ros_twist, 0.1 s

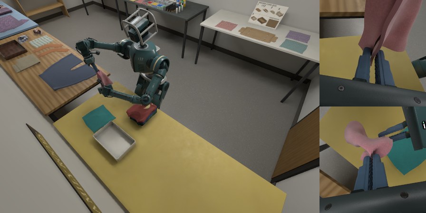R 416 -158 347, -7 21 -98, 54 83 14, 3. L 431 -103 200, -33 -79 -52, -92 38 1, 9. Base. Camera 841 890 1125, -47 -41 -78, -64 76 -2

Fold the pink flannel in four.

right_twist: {linear: {x: 0.000, y: 0.000, z: 0.000}, angular: {x: 0.00, y: 0.00, z: 0.00}}
right_gripper: {position: 0.000}
left_twist: {linear: {x: 0.000, y: 0.000, z: 0.000}, angular: {x: 0.00, y: 0.00, z: 0.00}}
left_gripper: {position: 0.007}
cmd_vel: {linear: {x: 0.000, y: 0.000}, angular: {z: 0.00}}
